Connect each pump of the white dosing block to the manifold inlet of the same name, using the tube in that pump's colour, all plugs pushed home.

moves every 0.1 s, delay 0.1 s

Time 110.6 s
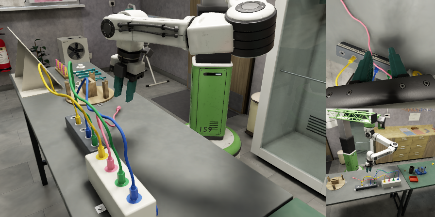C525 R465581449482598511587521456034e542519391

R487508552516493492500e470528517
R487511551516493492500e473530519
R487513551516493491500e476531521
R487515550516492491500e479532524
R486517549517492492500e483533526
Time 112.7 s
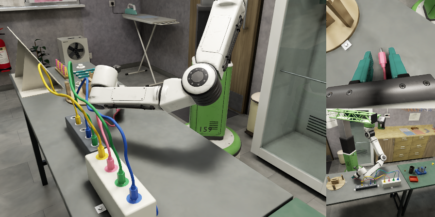C525 R451610498502571571600500497034e524561422

R500508500
R500505500
R500502500
hold
hold
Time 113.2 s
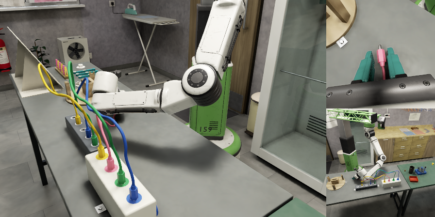C525 R451614498502570571600500497025e524562423

hold
hold
hold
R500497500498501501500
R500492500495503503500
R499484498491505505500
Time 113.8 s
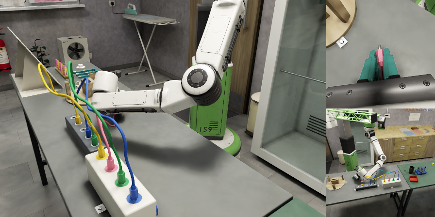C525 R451614498502571570600500497015e524561423

R497478496487507507500
R494476492485509508500
R491477488484509508500
R489480485484509508500e476468486
R488484483484509509500e477468488
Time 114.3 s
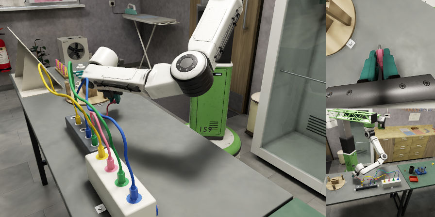C525 R449604495500586552598511482015e515550416

R486486482484509509500
R486487481485509508500
R485489481485509508500
R485490480484509509500
R485491480484508509500
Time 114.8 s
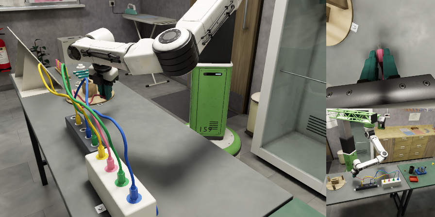C525 R441596485492596526591518462015e504534412

R485491480484508508500e485474498
R485492480484509508500e486475499
R484493480484509509500e487477500
R484495479484509509500e489480501
R483496480484509509500e490483502
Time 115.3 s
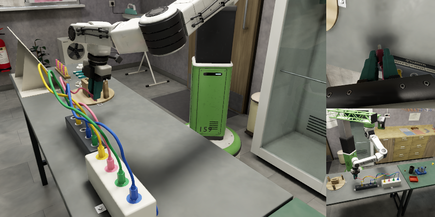C525 R433592474478597500580518443015e497522411

R483499481484509508500e490485503
R483502481484508508500e490488504
R483506482484508509500e490491506
R484509484484509509500
R486509488484509509500
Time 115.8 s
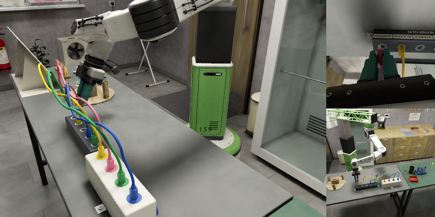C525 R424593464461589477567511426015e492514413

R489509492485508508500
R493507496489506506500
R497504498493504504500
R499501499496502502500
hold
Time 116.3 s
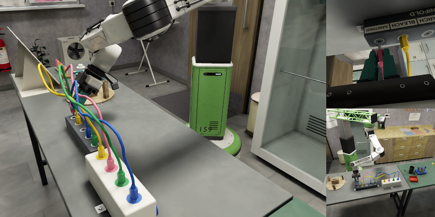C525 R418597460446576464556501417015e488515417

R500500500500500500500
hold
hold
R500503500e499500501
R500506500e499501501
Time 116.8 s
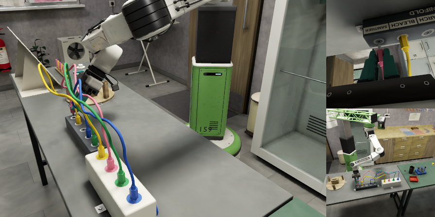C525 R418597460446576464555500417015e488515417

R500507500e499503502
R501507500e500505502
R501509500e500505502
R500510500
R500513500501500499500
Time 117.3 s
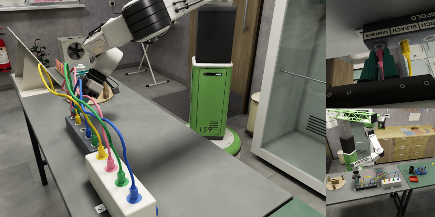C525 R418600460445575464555500417015e487516418

R500515500502500498500
R500517499502500497500
R500517499
R500516500502501497500
hold
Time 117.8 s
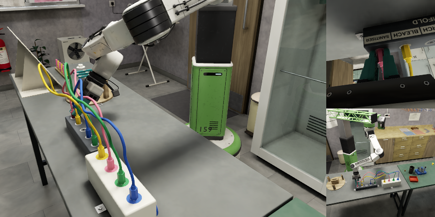C525 R418603460445575463556500417016e488518418

R500510500501501498500
R501504500500500500500e499500501
R501500500500500501500
R501497500
R500497501500500500500
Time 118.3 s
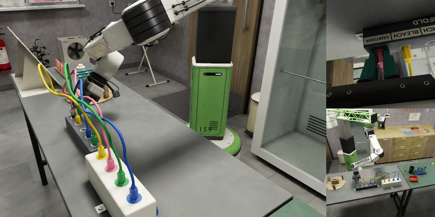C525 R418603460444574463555500417015e487518419

hold
hold
R500498500500500500519
R500500500
hold
hold
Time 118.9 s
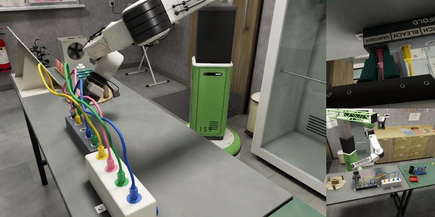C525 R418603460445575463555500417017e488518418

hold
hold
hold
hold
R504494502500498501500
R511487505500496502526
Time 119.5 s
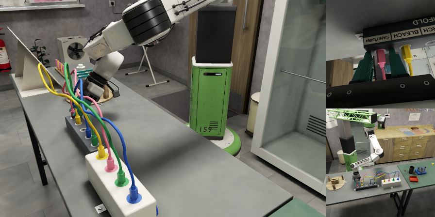C525 R419603460445575463556500417034e488518418

R523478506499492503500e500494497
R534471504499488503500e501493496
R541470498500486504500e506494492
R544473491500485504500e510497489
R545476486500484504500e513500488
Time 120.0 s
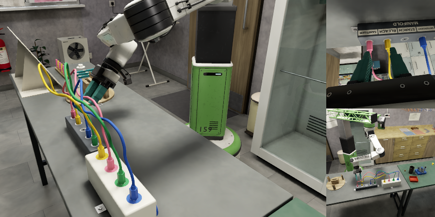C525 R434590461448571453570504429043e489516416

R543478485499484504500e512500488
R537482486499485504500e506496493
R529487488499485504500e499492497
R520491492499488503500e496493501
R513495496500493501500e496494503
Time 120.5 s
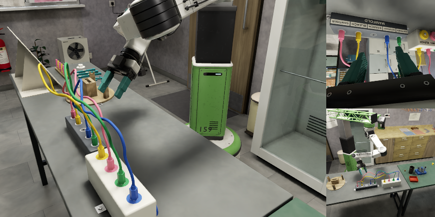C525 R453580454457567440586510450060e493514411

R506497498500496500500e497496502
hold
hold
R500500500
hold
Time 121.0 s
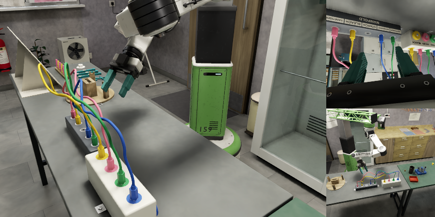C525 R456579453460567438588510454060e492512412

hold
hold
hold
hold
hold
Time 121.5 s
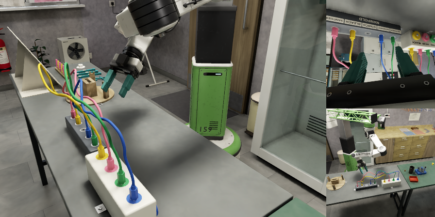C525 R456579453460567438588510454060e492512412

done
